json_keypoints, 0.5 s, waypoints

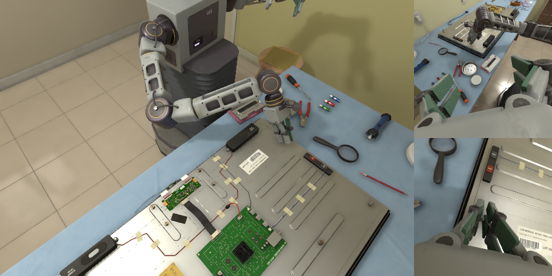R 711 -212 76, 56 -5 -83, -10 -100 0, 9. L 419 140 331, 36 -71 -61, -79 -58 21, 110. Camera 856 -833 818, -39 46 -80, 75 66 0
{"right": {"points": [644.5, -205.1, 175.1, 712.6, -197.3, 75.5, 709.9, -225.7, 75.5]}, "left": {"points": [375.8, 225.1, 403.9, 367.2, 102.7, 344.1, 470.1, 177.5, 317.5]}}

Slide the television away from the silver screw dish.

{"right": {"points": [637.5, -244.8, 181.8, 706.3, -243.1, 83.0, 704.1, -263.4, 83.2]}, "left": {"points": [375.2, 224.9, 404.1, 366.7, 102.5, 344.3, 469.6, 177.4, 317.7]}}
